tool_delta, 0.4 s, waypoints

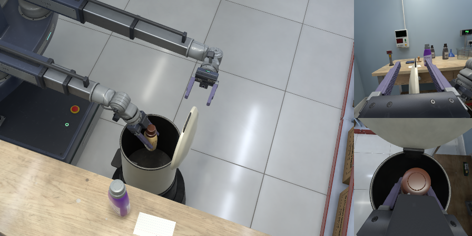R 24 1569 753, 52 83 -21, -37 0 -93, 50. L 175 1321 801, -31 -21 -93, -95 0 32, 70. Camera 2340, 7 88 48, 100 -8 0

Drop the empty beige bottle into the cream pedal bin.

R474500537500502500498 L457500491500501500500
